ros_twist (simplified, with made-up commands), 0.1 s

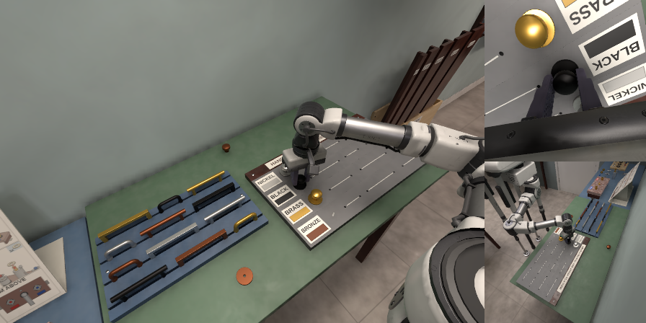R 633 -155 49, 0 0 -100, 28 96 0, 30. Base. Camera 310 203 613, 63 -32 -71, -53 -85 -8

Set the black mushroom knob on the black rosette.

twist: {linear: {x: 0.000, y: 0.000, z: 0.000}, angular: {x: -0.04, y: 0.00, z: -2.05}}
gripper: {position: 0.024}
cmd_vel: {linear: {x: 0.000, y: 0.000}, angular: {z: 0.00}}
